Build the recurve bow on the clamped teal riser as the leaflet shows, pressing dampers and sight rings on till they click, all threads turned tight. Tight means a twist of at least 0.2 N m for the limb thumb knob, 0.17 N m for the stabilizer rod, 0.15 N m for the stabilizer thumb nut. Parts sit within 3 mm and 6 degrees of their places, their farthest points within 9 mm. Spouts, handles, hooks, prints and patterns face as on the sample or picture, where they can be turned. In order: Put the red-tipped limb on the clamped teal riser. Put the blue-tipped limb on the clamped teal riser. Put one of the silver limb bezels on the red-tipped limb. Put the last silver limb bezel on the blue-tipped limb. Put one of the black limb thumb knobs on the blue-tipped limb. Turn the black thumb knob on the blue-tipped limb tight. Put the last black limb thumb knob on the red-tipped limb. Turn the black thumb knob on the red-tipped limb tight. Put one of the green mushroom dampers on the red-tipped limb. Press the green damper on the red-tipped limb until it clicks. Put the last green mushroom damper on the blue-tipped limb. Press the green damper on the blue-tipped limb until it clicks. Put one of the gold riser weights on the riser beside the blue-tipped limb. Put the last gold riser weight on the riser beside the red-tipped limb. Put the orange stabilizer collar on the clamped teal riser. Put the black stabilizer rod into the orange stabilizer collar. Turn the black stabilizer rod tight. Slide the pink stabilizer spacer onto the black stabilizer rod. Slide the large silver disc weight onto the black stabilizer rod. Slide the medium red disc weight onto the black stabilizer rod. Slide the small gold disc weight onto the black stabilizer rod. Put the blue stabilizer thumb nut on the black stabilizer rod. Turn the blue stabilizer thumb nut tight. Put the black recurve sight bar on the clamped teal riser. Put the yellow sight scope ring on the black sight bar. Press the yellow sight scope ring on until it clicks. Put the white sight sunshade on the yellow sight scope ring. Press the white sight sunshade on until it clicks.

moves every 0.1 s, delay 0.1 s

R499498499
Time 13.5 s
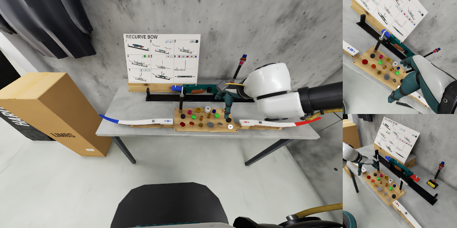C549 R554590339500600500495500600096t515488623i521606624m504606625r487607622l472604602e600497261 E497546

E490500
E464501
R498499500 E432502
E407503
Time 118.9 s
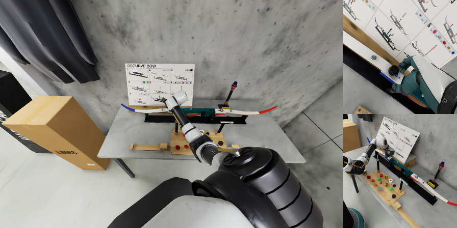C547 R506656409500600500490500600041t515520625i523575625m506574625r490540566l479539559e533619309 E466547

R498498512500499500500
R493497518500497500500
R480497515500497500500i500501500
R470498504500497500500i500502501
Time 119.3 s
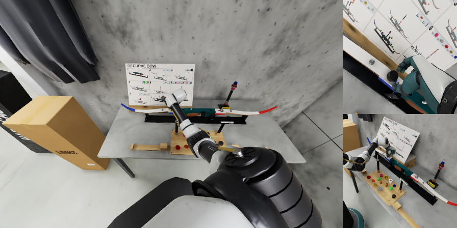C547 R503656415500600499488501599040t513518625i523572625m506575625r490540566l479539559e528615314 E466547

R470498489
R478498479501498501500t509505500
R500498477501497500500t506505500
R520498482t501501500
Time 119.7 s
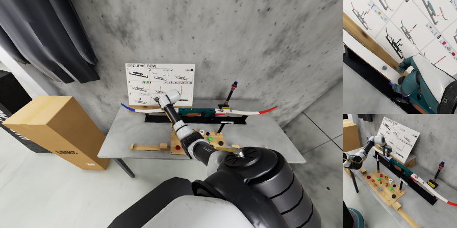C547 R495656410500600500485500599041t515519624i523574626m506575625r490540566l479539559e524617312 E466547

R532498496
R530499507m499496499
R510499509m498491499
R490498506
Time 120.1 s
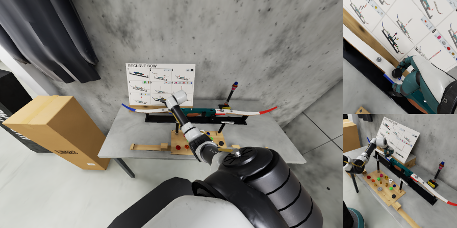C547 R505656410500600500483500598042t515520625i524578626m507576625r490540566l479539559e533619310 E466547

R485497502500500500500i500497499m500499500
R492498500m500501500
Ri500501500
hold
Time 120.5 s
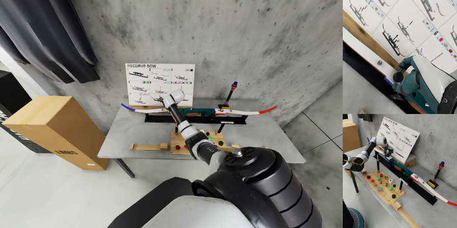C547 R500656411500600500483500599040t515519625i524574625m506574625r490540566l479539559e529617312 E466547

hold
hold
Rt500505500i500492500m500495500
Ri500490500
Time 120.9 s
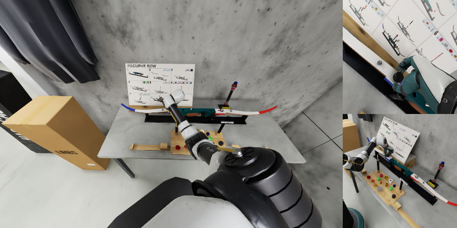C547 R500656411500600500483500599040t515520625i524574625m506574625r490540566l479539559e529617312 E466547

Rt500505500i500495500m500495500
Rt500505500i500496500m500495500
Rt499505500i500499500m500495500
Rt500502499i500498499m500499499
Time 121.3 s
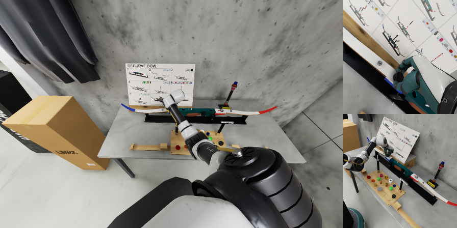C547 R500656411500600500483500599027t515526625i524567626m506568626r490540566l479539559e529617311 E466547

Rt501510497i499494498m500495498r500501498l500501499
R500498498t502519494i499490497m500491496r500500497l501500497
R500497498500502500500t502522493i498488497m500488496r500500497l501501497
R500497499500507500500r500500497
R500497499500513500500t501514496i499491498m499491497r500500497l500500498
R500497498501520500500t501515496r500500497l500500498
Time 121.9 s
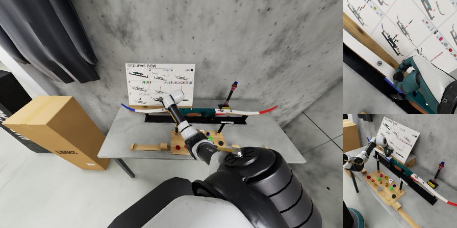C547 R500656411500600500489500599023t515528624i524565625m507568625r490540562l479540556e527617311 E466547

R500498498501524500500t503518494i499491497m499490496r500500497l500500498
R501498498500526499500t504521494i498490497m500488496r500500497l500501498
R501497499500526499500t506522493i498489497m500487495r500501497l500501498
R501497498500526499500l500501498
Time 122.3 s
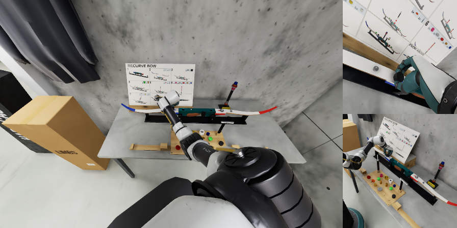C547 R500656411499600500518500598023t513528624i525564625m506568625r491540559l479540554e522617311 E466547

R501498498500526500500t507521493
R501498498500527500500t507520494r499501499l500501499
R501497498500525500500
R501497497499522499500t509518494i497491497m499488495r499501499
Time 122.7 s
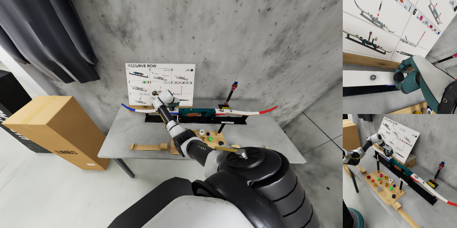C547 R500656412499600501551500586023t512529624i525564625m507568625r490541557l478541552e514613313 E466547

R501497497499517499500t507512497i498495498m499492497r500501500
Rt502503500i500499500m500498500r501500500
Rt501499500i500502500m500501500r500499500
R502498496500501500500t501497500i500504500m500503500
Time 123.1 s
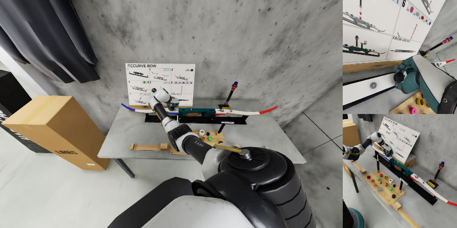C547 R500656411500600500569500572024t511528624i525564625m507569626r490542556l478542551e510608316 E466547

Rt501493500i500508500m500506500r500500501l500499501
Rt502494500i499507499m499505499r500500502
Ri498505500m499500500r500499506l501497503
Rt502499500i499501500r500499504l501498505
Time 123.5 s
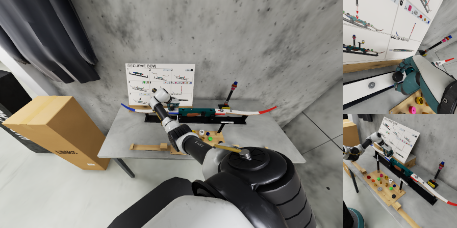C547 R500656411500600500570500571037t512522624i525572625m507575626r490541557l478541552e509608316 E466547

R499498499500497500500m500498500
R499498499500489500500t501500500i500499500r500500502
R500498499500480500500l500500502
R501498498500471500500r500500502
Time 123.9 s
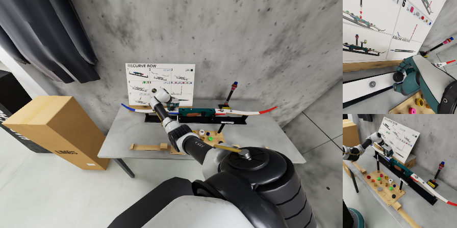C547 R500656412500600500565500576037t514521624i524573625m506573625r490540562l479539557e510610316 E466547

R501498498500466500500r500500502l500500502
R500498498500469500500r500500502
R499498499500477501500t501504500i500495500m500495500r500500502
R499498499500487501500
